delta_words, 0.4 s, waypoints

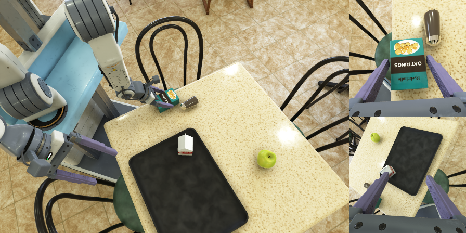R -211 511 122, 59 80 -8, -61 38 -70, 80. L -87 802 491, 52 81 29, 49 0 -87, 80. Camera 1569, -5 89 45, 100 6 0

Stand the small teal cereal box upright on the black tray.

R right 0 L right 8 down 17 away 5 tipaway 0
